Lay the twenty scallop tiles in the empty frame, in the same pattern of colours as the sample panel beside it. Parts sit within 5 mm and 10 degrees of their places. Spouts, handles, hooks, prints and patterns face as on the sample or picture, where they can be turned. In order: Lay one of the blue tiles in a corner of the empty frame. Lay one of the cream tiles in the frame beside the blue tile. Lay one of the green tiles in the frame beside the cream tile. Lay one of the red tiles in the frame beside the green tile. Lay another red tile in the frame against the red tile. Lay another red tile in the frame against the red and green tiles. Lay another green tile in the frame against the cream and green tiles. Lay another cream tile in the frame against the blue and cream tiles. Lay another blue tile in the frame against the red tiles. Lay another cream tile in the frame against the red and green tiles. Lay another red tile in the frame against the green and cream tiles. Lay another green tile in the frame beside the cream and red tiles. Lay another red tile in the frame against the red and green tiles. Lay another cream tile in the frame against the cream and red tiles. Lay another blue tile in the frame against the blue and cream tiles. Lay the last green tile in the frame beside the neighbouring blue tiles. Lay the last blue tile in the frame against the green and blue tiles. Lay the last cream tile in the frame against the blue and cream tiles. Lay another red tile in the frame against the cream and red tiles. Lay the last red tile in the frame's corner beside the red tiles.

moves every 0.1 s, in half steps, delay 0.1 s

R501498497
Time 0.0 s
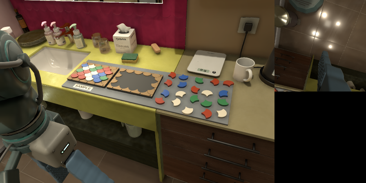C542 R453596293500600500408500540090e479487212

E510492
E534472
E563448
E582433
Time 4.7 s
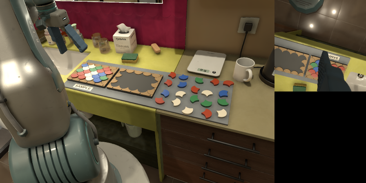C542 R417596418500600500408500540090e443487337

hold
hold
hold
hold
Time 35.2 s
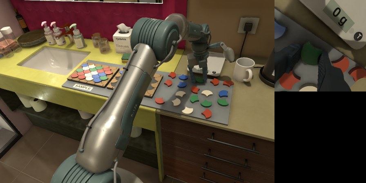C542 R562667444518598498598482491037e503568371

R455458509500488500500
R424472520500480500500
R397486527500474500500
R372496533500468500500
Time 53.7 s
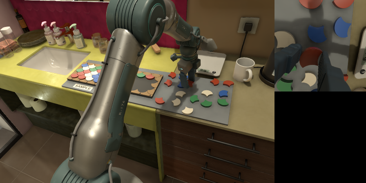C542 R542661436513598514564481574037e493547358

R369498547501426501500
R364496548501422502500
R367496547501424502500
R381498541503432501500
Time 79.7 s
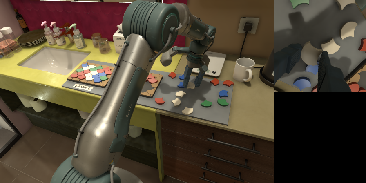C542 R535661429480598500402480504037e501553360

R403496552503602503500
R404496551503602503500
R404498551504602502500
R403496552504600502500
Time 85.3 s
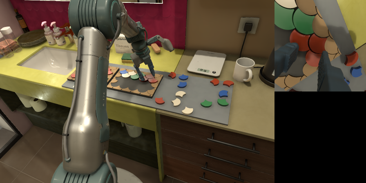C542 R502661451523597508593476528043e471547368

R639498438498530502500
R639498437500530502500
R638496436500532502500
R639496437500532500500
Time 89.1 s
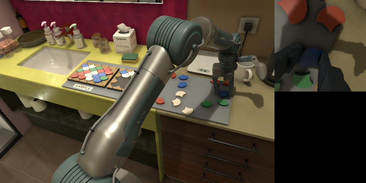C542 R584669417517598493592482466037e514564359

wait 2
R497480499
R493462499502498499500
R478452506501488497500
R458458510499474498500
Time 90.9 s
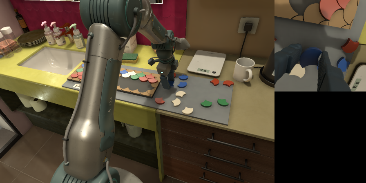C542 R517661439512597522543475587037e480540356

R382498540503426501500
R399498533502438501500
R429504523503454504500
R455508514502470504500
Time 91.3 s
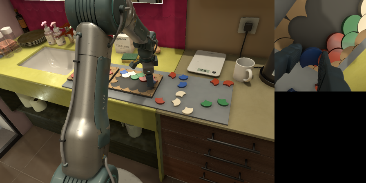C542 R493661447500597526494474596037e473539358

R480508505
hold
hold
R502496498500500500500
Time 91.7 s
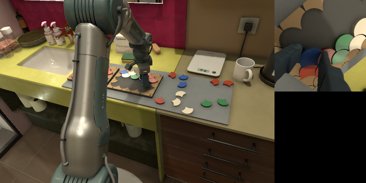C542 R487662449495596527481473594037e472540360

hold
R502500498
R504504496
R504508496
R502508498
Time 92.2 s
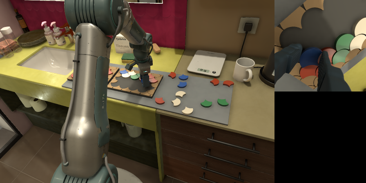C542 R488663449495596526481473594037e472541360

R502506502500498500500
R501504506500496500500
R502502504
hold
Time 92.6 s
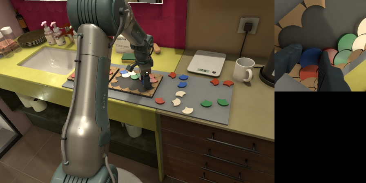C542 R488665450495596526480473594037e473542361

R500498498
R500498498500500500510
R500498498500500500503
hold
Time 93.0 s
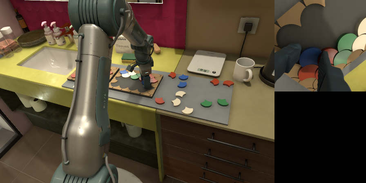C542 R488665450495596526479473594046e473542362

hold
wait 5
R502498498
hold
hold
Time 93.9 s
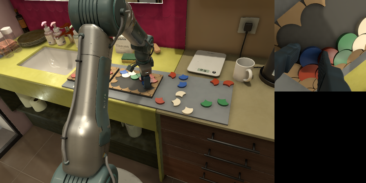C542 R489665450495596526479473594040e473542362

hold
R500484496
R503472494500498500505
R512470481500488500500
R528480463498474500500
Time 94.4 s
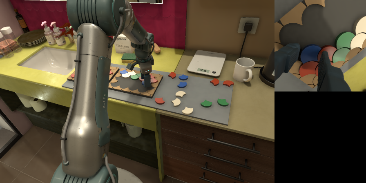C542 R489663450495596526479473594041e473541360

R549490436496456499500
R567496415494440497500
R580498396493426496500
R587498387493420495500
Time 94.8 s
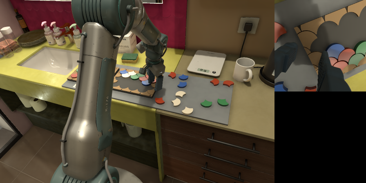C542 R500660436488597521447476582045e478538355

R582502393493426496500
R569508409494436495500
R546514435495454494500
R529518459495470496500
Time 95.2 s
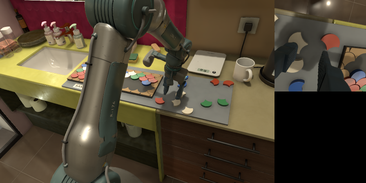C542 R515662416484598510414481547045e487537348

R513512480496486498500
R505504493
R499498498500500500500
hold
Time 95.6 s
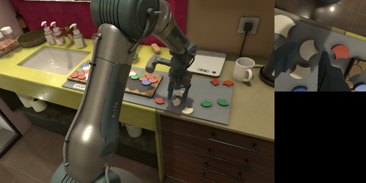C542 R518664412484598507410483540045e489538348

hold
hold
hold
R497498499
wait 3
R498510496
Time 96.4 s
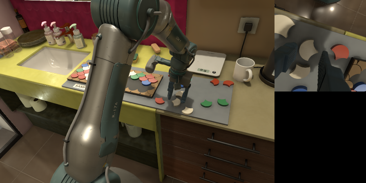C542 R518664412484598507410482540045e489538348

R497522495
R497526495
R498518496
R498508496
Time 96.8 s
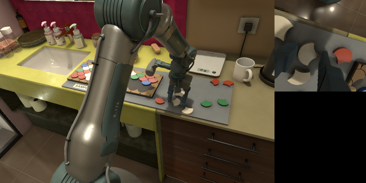C542 R518668412484598507410482540045e490539350

R499502498
R497500499
R497498499500500500489
hold
R499498498
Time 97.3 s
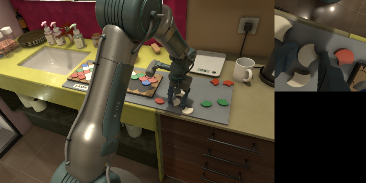C542 R518669412484598507410482540045e491540350

hold
hold
R499498498500500500493
hold
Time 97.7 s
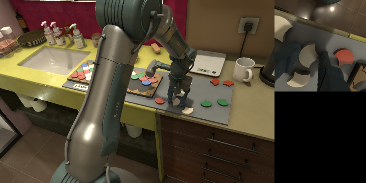C542 R518669412484598507410482540040e491540350

hold
R497480499
R496464500501502497500
R486454512502514499500
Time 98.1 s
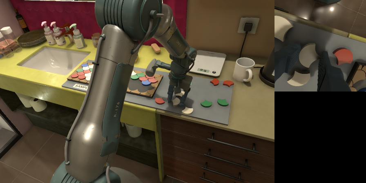C542 R518667412484598507410482540040e491539350

R472458528501532502500
R453472555502556503500
R434486574502574503500
R421496586504588502500
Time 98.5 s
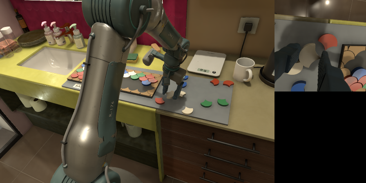C542 R511661420486598512425481564040e486536348

R418496591506594502500
R420496587508592502500
R426496583507588503500
R430498577506584501500
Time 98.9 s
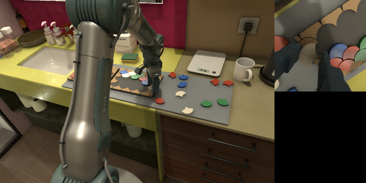C542 R495661438495598521478478595040e476537353

R434498574506580500500
R440500566506572499500
R456504550504554499500
R473508530502534499500
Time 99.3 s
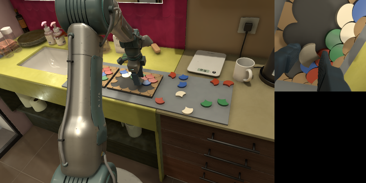C542 R482661452507597524530475592040e467540361

R488504512
hold
hold
hold
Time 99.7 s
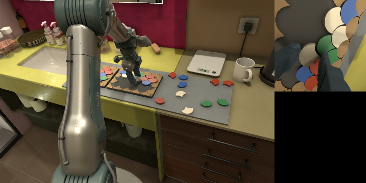C542 R480662455510597523539475589040e464543364

hold
hold
R502496496
R504496495
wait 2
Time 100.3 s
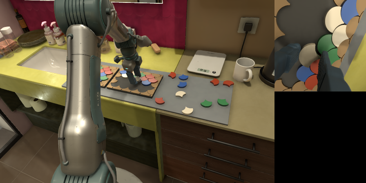C542 R480662455510597524538474589040e464543364

hold
R499506498500502500500
R500514500
R502514503
R505506504
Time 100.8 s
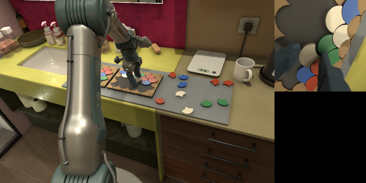C542 R480664455510597523539475588040e464543365

R505502501
hold
hold
R501498497500500500510
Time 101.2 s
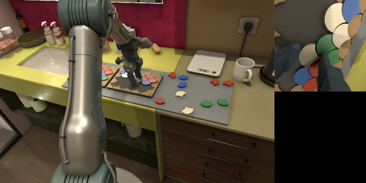C542 R481665456510597523539475588040e465545366

R501498497500500500503
hold
hold
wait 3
R501484497
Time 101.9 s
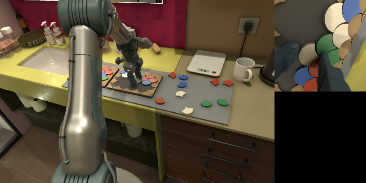C542 R481665456510597523539475588043e465545366

R502474496
R512470484500496500500
R523480464500490500500
R541488438498484501500
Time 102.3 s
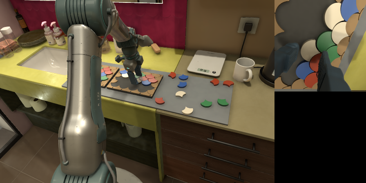C542 R482661454510597523538475589043e465543364

R555494416496480502500
R567496400495476503500
R572498391494472501500
R567502397494474500500
